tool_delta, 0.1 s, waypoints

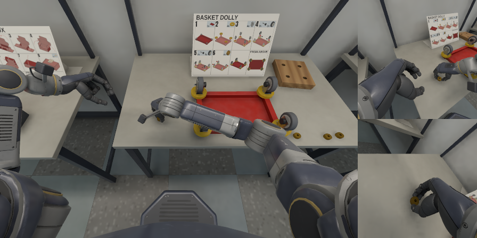R -89 583 384, 0 100 0, -50 0 87, 19, tips 14 28 125, 24 62 126, 6 62 125, -9 40 60, -21 40 54. L -258 407 354, 57 82 -10, -17 0 -99, 30, tips 15 -24 124, 24 -69 125, 7 -69 125, -10 -40 66, -21 -39 59. Base. Head 0 57. Camera 599, 0 84 54, 100 0 0

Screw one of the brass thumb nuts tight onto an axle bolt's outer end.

R500500492501501501485t503519494i498489497m500493497r500501497l500501498 L500500500499500500501t500500500i500500500m500500500r500500500l500500500 B500500500 E501497
